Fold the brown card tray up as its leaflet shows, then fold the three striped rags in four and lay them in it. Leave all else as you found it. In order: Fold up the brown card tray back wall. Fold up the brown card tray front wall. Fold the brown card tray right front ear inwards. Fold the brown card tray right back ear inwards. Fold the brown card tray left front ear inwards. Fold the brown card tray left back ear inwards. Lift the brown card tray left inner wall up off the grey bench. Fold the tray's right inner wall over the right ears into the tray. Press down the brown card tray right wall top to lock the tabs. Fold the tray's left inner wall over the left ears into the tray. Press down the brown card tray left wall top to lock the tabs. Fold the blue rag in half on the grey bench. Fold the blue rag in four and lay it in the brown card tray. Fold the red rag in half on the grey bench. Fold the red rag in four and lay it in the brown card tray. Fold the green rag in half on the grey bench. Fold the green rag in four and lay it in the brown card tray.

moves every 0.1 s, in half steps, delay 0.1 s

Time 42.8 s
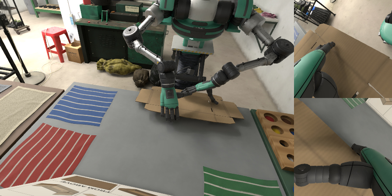C540 R541638390514597518507517402082t608486569i523581605m504584611r487578606l468569591e487584478 L581644419500598479587489451096t515537606i527356597m502347600r482355597l461376584e675582450

Rt493494507
Rt490491508
Rt489493509
Rt486492510 L502502500
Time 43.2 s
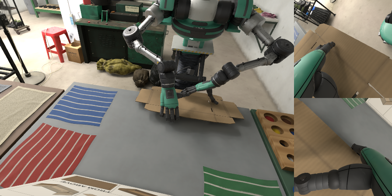C540 R541638390514597518507517402086t597482584i523581605m504584611r487578606l467569591e487584478 L581644419500598479587489451096t515537606i527356597m502347600r482355597l461376584e675582450

Rt485491508 L502496500
Rt485494509 L502488500
Rt482495511 L502484500m503499497
Rt477496512 L500480500m503497495
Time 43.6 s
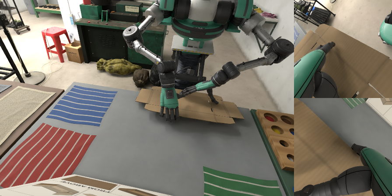C540 R541638390514597518507517402095t579472595i523581605m504584611r487578606l468569591e487584478 L581643419500598479587490451096t515537606i527356597m503349603r482355597l461376584e675581450

Rt478496510 L500480500m501497498
Rt480497507 L498484494502496500500m500502504l500499498
Rt480499506 L495490484508486499500m499503506e493490491
Rt480499505 L492492475512478499500m499501502
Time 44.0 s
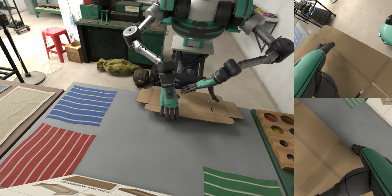C540 R541638390514597518507517402096t553468608i523581605m504584611r487578606l468569591e487584478 L581639418501598481588490453096t515537606i527356597m505347601r482355597l461376584e674580449

Rt476500504 L492492473514474501500l499498497
Rt475501503 L492492473514474501500
L492492473514474501500
L492492471512476499500
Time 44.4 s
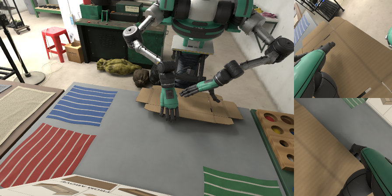C540 R541638390514597518507517402096t523468614i523581605m504584611r487578606l468569591e487583478 L580638413503600491595494468096t515537606i527356597m504347602r482355597l461376584e672579447

L492494471512476499500
L493494478510480501500
hold
L500498498
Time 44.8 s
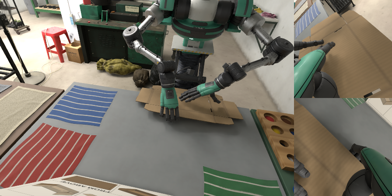C540 R541638390514597518507517402096t518469614i523581605m504584611r487578606l468569591e487583478 L578637408504600499598496483096t515537606i527356597m504347602r482355597l461376584e669579446

hold
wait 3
L502500500
hold
hold
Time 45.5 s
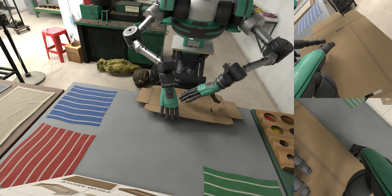C540 R541638390514597518507517402096t518469614i523581605m504584611r487578606l468569591e487584478 L578637408504600499598496483096t515537606i527356597m504347602r482355597l461376584e669579446

hold
L500504500
L500510500
L500514500
L500512500
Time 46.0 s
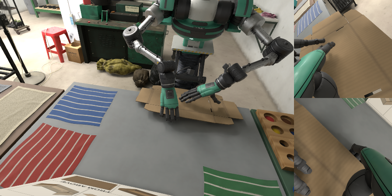C540 R541638390514597518507517402096t518469614i523581605m504584611r487578606l468569591e487584478 L578638408504600499598496483096t515537606i527356597m504347602r482355597l461376584e669580447

L500512500
L500512502
L500514502
L500512500
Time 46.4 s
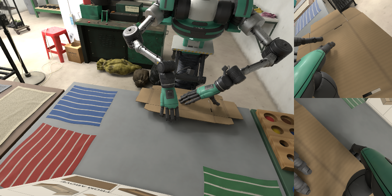C540 R541638390514597518507517402096t518469614i523581605m504584611r487578606l468569591e487583478 L578641408504600499598496483096t515537606i527356597m504347601r482355597l461376584e669581447

L500514500m501502503
L500516500m501505507r501501502
L500518500m501505507
L500520502r500502503
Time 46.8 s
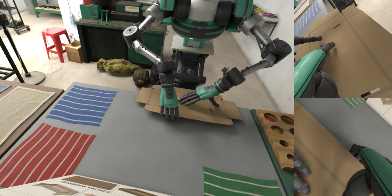C540 R541638390514597518507517402096t518469614i523581605m504584611r487578606l467569592e487584478 L578642408503600499598497483096t516537606i527356597m505345601r483355597l461376584e669582447

Rl501499499 L502520502m500507508r500503503
Lm499507507r499502501
Lm498504504r498499498
Lm497501501r497499498
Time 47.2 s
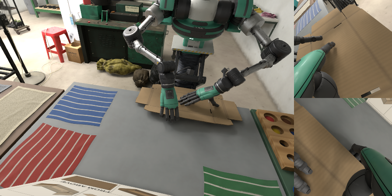C540 R541638390515597519507518402096t518469614i523581605m504584611r487578606l468569592e488584478 L578642408502600498598498483096t516537605i527356597m505346602r483356598l461376584e669582447

hold
R500496502 Lm499502502r501500501
R501496510 Lm500504505r503501502
R503494514 L502518502m500505506r504502503
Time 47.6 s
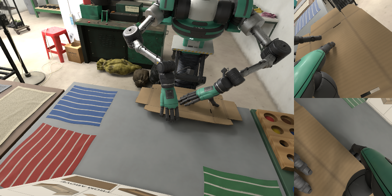C540 R541638390515597518507517402096t518469614i523581605m504584611r487578606l468570592e487584478 L578643408503600498598497482096t516537605i527356597m505344599r482354596l461376584e668582447

R503492512 Lm499507508r503504505
R503488508 Lm496507508r501505505
R505488508 L502520500502498496500m493507508r499505505
R505486510
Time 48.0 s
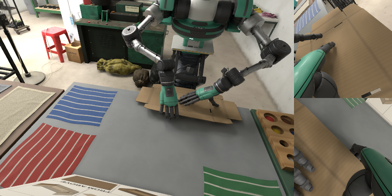C540 R541636392515597518507517402096t518469614i523582605m504584611r487578606l467570592e485583479 L578642408502600498598497482096t516538605i527356597m507345600r485355597l461375584e668582447

R505488510
R503492508
R504496504
hold
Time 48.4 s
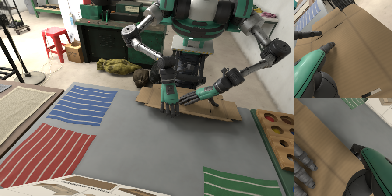C540 R541635394515597518507517402096t518469614i523582605m504584611r487578606l466571592e485583480 L578643408502600498598497482096t516538605i527356597m507345600r484355597l461375583e668582447

R504498502
L504520500
hold
R502500500 L504520498
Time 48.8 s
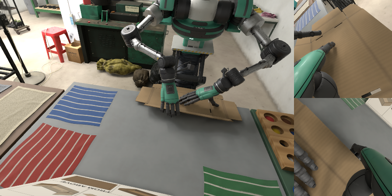C540 R541634394515597518507517402096t518469614i523582605m504584611r487578606l466571592e485583480 L578643408502600498598497482096t516538605i527356597m506345600r484355597l461375583e668582447

R500500494 L503520492
R501500486l503497499 L501520486502494496500
R499498480 L501520480
R497498478 L501520478502492496500
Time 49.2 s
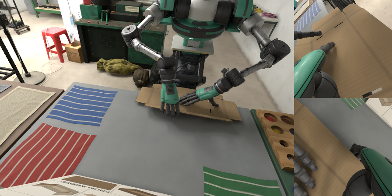C540 R541635392515597519508518402096t518469614i523581605m504584611r487578606l467570592e486583479 L577643407502600499598498482096t520538605i527356597m507345600r485355598l461375583e667582447

R495498478 L500520476
R493498478 L500520474500492494500
R494496476l501497499 L500520474
R495496478 L502520474502492496500
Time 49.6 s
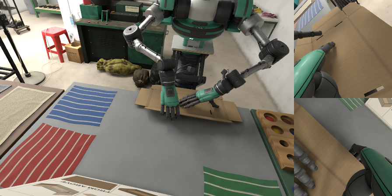C540 R541635388515597519508518402096t518469614i523581605m504584611r487578606l468570592e488583477 L577643404503600498599497485096t522538605i527356597m508345600r486356598l461375583e665583446

R497496484l500497499 L503518480502494496500
hold
hold
hold
R498492506
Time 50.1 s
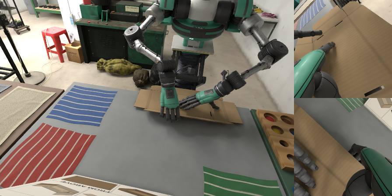C540 R541635387515597519508518402096t518469614i523581605m504584611r487578606l468570592e489582476 L576643402503600499599497486096t522538605i527356597m507345600r485356598l461375583e664583446

R499490514i499500500e481492509
R501490518 Le496496496
R501490516
R503490514i501499500
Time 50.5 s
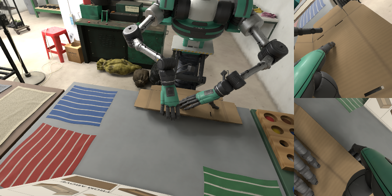C540 R541634389515597519508518402096t518469614i522582605m504584611r487578606l468570592e487582477 L576643402503600499599497486096t521538605i527356597m506345600r485356599l461375583e664582445

R503494514
R503496514i501498499l501498499
R505496514 Lm497503502r496497497l500499499
R505498516 Lm496502502r493496495
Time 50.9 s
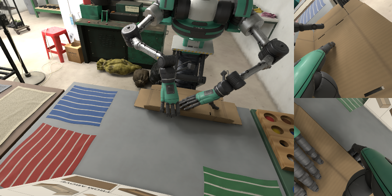C540 R541632392515597518507517402096t518469614i523584605m504584611r487578606l468569592e485581479 L576643402503600499599497486096t521538605i527356597m506345600r485357599l461375583e664582445

R505500516 Lm495503503r492496494
R503500516500500500500i500497500l500500499 Lm495506507r499500499
R505500516l500501500 Lm496509510r503501502l500501501
R505500516 Lm496512512r505502503
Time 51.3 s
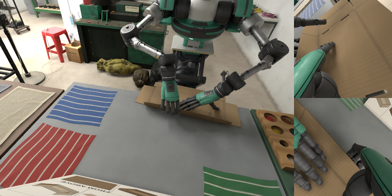C540 R541632395515597518507517402096t518469614i523584605m504584611r487578606l468568591e483582480 L577644401504600499599496487096t519538605i527356597m504344599r478353595l461375583e664582445

R505502514
R503504510
hold
hold
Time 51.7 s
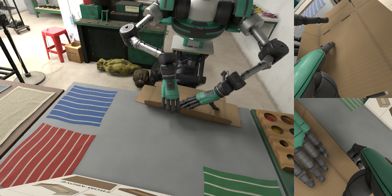C540 R542631397515597518507517402096t518469614i522585605m504584611r487578606l468569591e483582481 L577644401503600499599497486096t518538605i527356597m504346601r482355597l461376584e664582445

R504506496 L504512498
R505510488
R505510482
R505508480
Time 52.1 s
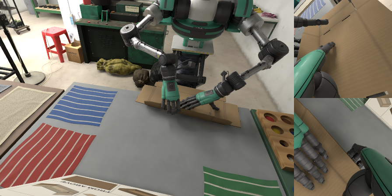C540 R542633395515597518507517402096t518469614i522583606m504584611r487578606l468569591e484582480 L577644401503600499599497486096t518538605i527356597m504347601r482355597l461376584e664582445

R505508480
R503506480
R503506478
R503506478
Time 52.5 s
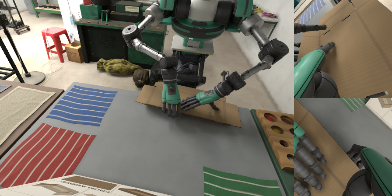C540 R543634391515597518507518402096t518469614i523582606m504584611r487578606l468569591e487582477 L577644401503600499599497486096t518538605i527356597m503347601r482355597l461376584e664582445

hold
R500502494
hold
hold
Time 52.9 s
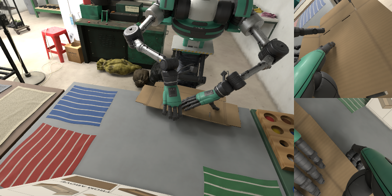C540 R543634389515597518507517402096t518469614i523581606m504584611r487578606l468569591e489582476 L577644401503600499599497486096t518538605i527356597m503347601r482355597l461376584e664582445

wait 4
R498502496
hold
R500500498
hold
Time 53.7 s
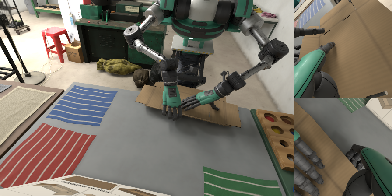C540 R543635389515597518507517402096t518469614i523581606m504584611r487578606l468569591e489582476 L577644401503600499599497486096t518538605i527356597m503347601r482355597l461376584e664582445

hold
R502502494 L504512496500494496500
R505504490500498500500 L504512496500492496500
R505506486 L504512496502490498500
R505508486500498500500 L504512496502490498500
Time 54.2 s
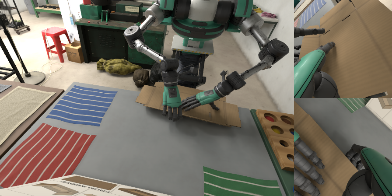C540 R544635388514597518508517402096t518469614i523581605m504584611r487578606l468569591e490583475 L577644401503600499599497489096t516537605i527356597m504346601r482355597l461376584e665582445

R505506486 L504512496502490496500
R505506486500498500500 L504512496500490496500
R505506486 L504512496500490496500
R505506486500498500500 L504512498502488496500
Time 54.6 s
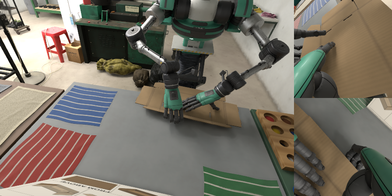C540 R545636385514597519509518402096t518469614i523581605m504584611r487578606l468569591e493583473 L577643401503600499600497494096t515537605i527356597m504347602r482355597l461376584e665582446

R505506488 L504512498502488496500
R505506488500498500500 L504512498502490498500
R503504492
L504512498500494496500
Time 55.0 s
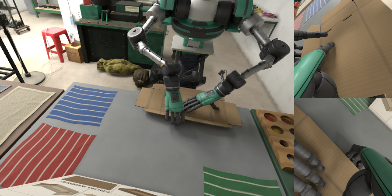C540 R546637383514597519511518402096t518469614i523581605m504584611r487578606l468569591e495583472 L577643400503600500600497499096t514537605i527356597m504347602r482355597l461376584e666582446

hold
hold
Lm500500501l501501501
L504508500m501501503
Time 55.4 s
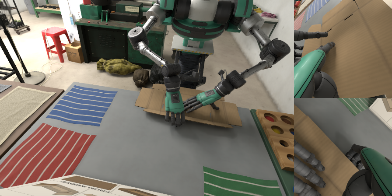C540 R546637383514597519511518402096t518469614i523581605m504584611r487578606l468569591e495583472 L577643400503600499600497500096t513537606i527356597m504347602r482355597l461376584e666582446

L504498502m500503504
L502490504502498498500
L502482504m498504504
L501482510500504498500m498503502
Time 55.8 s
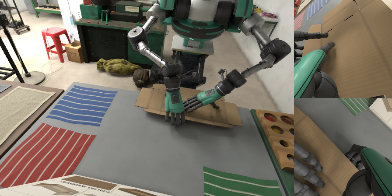C540 R546638383514597519511518402096t518469614i523581605m504584611r487578606l468569591e495583472 L577642401504600500600496501096t515537606i527356597m504349605r482355597l462377585e667581446

L499488518500512498500m499499499
L496496524500518498500m500497497
L496500526500522498500m501497497
L498500526500522500500
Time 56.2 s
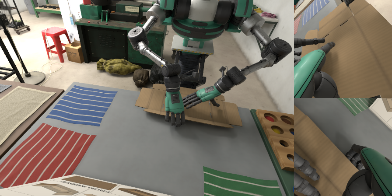C540 R546638383514597519511518402096t518469614i523581605m504584611r487578606l468569591e495583472 L577640405505600499599495490096t515537606i527356597m504347603r482355597l462377585e667581446

L498500528500522500500
L499504522500516500500
L499512512500510498500
L500518502
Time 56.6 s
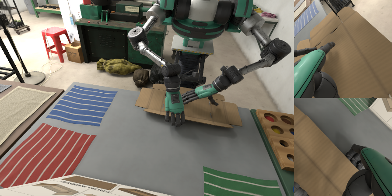C540 R546638383514597519511518402096t518469614i523581605m504584611r487578606l468569591e495583472 L577641409505600498597495478096t515537606i527356597m504347602r482355597l462377585e667581446

L500518500
R500500500 L500518500
L500522500
L500520500m500504505
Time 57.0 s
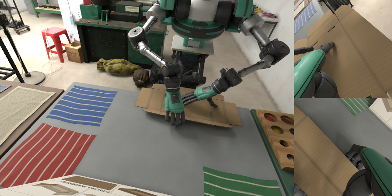C540 R546637383514597519511518402096t518469614i523581605m504584611r487578606l468569591e495583472 L577644409504600498597496478096t516537606i527356597m505344599r482355597l462377585e666583446

Lm500507508
L502518502m500510511
Li501499498m499511512
Li500501500m499511512
R500500500 Lm499512512
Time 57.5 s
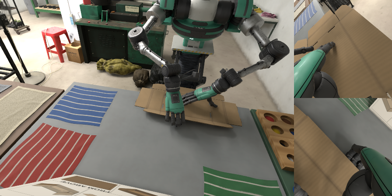C540 R546638383514597519511518402096t518469614i523581605m504584611r487578606l468569591e495583472 L576644409504600498597496478096t516537605i527356596m505345600r482355597l462377585e666583447

R508500505500506500500
R513502511500510500500
R511500515500508500500
R505496514
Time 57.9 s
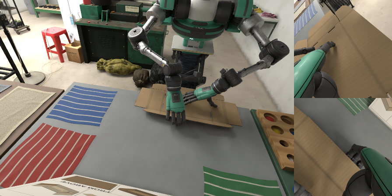C540 R548638385515597518506517402096t518469614i523581605m504584611r487578606l468569591e494584473 L576644409503600498597497478096t516538605i527357597m504346600r482355597l462377585e666583447

R503492514
R503488514
R503486514
R503486514e486490503
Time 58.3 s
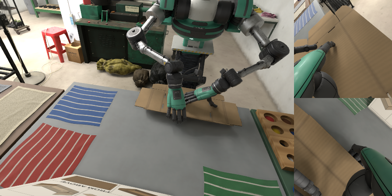C540 R548636388515597518506517402096t518469614i523581605m504584611r487578606l468570592e492583474 L576644409503600498597497478096t516538605i527357597m504346600r482355597l462377585e666583447

R503488514
R503488516i500498499
R503488518
R505490518
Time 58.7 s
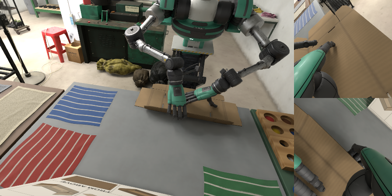C540 R549633391515597518506517402096t518469614i523583606m504584611r487578606l468570592e489582475 L576644409503600498597497478096t516538605i527357597m505346600r482355597l462377585e666583447

R505492518
R505494520
R507494522
R507496520
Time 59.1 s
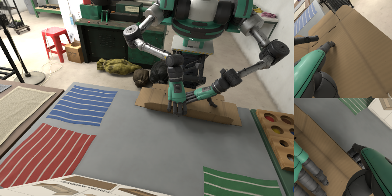C540 R549632394515597518505518402096t518469614i523585606m504584611r487578606l468569591e487582477 L576644409503600498597497478096t516538605i527357597m506345600r482355597l462377585e666583446

R505498514
Ri501495499
hold
hold
